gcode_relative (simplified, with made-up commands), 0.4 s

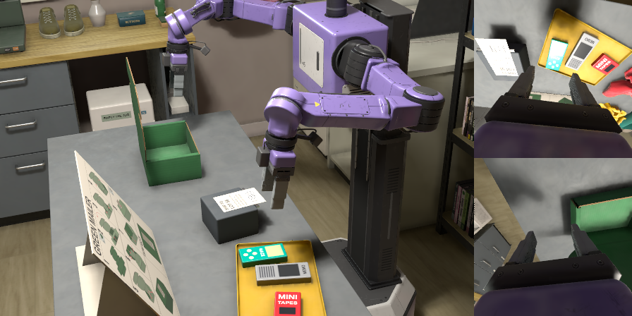R 519 -183 167, 14 0 -99, 2 100 1, 70. L 435 548 170, 16 -2 -99, 4 100 -1, 69. Base. Camera 808 1725 923, -21 -86 -47, -96 27 -5

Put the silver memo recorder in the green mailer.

T2 G91 G1 X-10.2 Y33.1 Z2.5 A0.1 B0.1 C-0.3 S69.4
